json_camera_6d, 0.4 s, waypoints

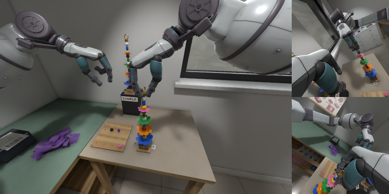R -6 -18 347, -4 87 50, -98 -12 13, 5, tips 21 44 152, 34 69 155, 9 69 154. L -185 -75 431, 28 80 53, -94 33 0, 13, tips 21 -34 153, 23 -82 155, 8 -54 93. Base. Head 10 30. Camera 1271, 0 -87 -50
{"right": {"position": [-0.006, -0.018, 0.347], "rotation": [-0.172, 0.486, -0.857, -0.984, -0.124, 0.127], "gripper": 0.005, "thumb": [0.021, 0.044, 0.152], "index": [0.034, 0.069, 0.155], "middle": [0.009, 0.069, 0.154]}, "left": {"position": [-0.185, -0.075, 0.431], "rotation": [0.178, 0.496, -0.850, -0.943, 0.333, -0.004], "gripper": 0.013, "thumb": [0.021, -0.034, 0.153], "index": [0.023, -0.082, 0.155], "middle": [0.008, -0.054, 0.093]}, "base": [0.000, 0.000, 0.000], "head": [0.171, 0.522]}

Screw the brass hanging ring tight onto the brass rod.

{"right": {"position": [-0.008, -0.017, 0.345], "rotation": [-0.754, 0.324, -0.571, -0.655, -0.424, 0.625], "gripper": 0.000, "thumb": [0.023, 0.064, 0.145], "index": [0.032, 0.058, 0.151], "middle": [0.008, 0.060, 0.150]}, "left": {"position": [-0.185, -0.075, 0.431], "rotation": [0.178, 0.496, -0.850, -0.943, 0.332, -0.004], "gripper": 0.014, "thumb": [0.021, -0.034, 0.153], "index": [0.023, -0.081, 0.155], "middle": [0.008, -0.054, 0.093]}, "base": [0.000, 0.000, 0.000], "head": [0.171, 0.522]}
